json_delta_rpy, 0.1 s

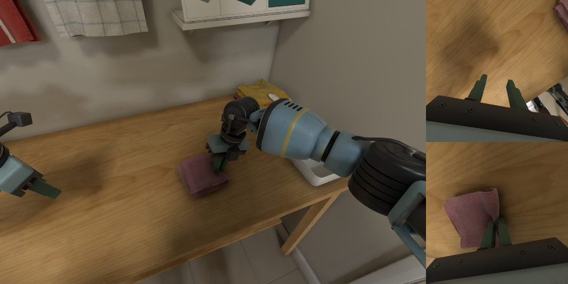R 580 -16 21, -9 27 -96, 36 -89 -28, 8. L 431 363 145, 21 -7 -97, -47 -88 -4, 43. Base. Head 0 45. Camera 192 0 522, 71 0 -71, 0 -100 0

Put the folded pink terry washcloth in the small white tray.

{"right": {"position": {"x": -0.1, "y": 0.0, "z": 4.4}, "grip": 0.04}}
